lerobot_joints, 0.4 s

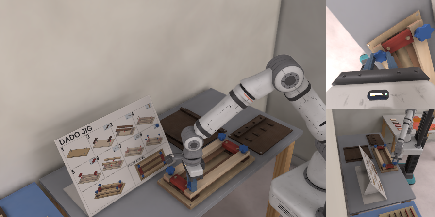R joints -65 31 103 0 46 170, 286 481 930, 0 0 -100, 97 -26 0, 34. Torso joints 492. Base. Camera -525 1032 1922, 73 -40 -55, -50 -87 -4
{"j1.pos": -64.9, "j2.pos": 31.3, "j3.pos": 103.0, "j4.pos": 0.0, "j5.pos": 45.8, "j6.pos": 169.7, "grip.pos": 31, "t1.pos": 491.6, "forward.pos": 0.0, "left.pos": 0.0, "turn_left.pos": 0.0}

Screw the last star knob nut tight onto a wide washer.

{"j1.pos": -64.9, "j2.pos": 31.2, "j3.pos": 103.1, "j4.pos": -0.1, "j5.pos": 45.8, "j6.pos": 139.6, "grip.pos": 44, "t1.pos": 491.6, "forward.pos": -0.2, "left.pos": 0.0, "turn_left.pos": 0.0}
